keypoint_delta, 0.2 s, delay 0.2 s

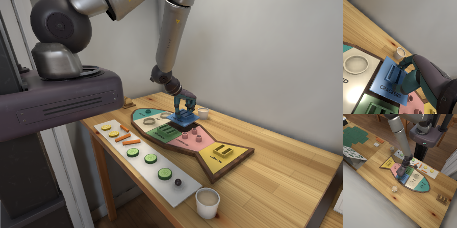R 53 338 774, 6 100 4, 77 -8 64, 48, tips 15 14 125, 24 77 125, 6 77 126, -11 43 56, -22 42 51. Base. Camera 413, -1 40 91, 100 2 0

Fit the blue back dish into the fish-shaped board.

R496517502511499510488501492t502525495i499487498m500487497r500499500l500500500 B500500500
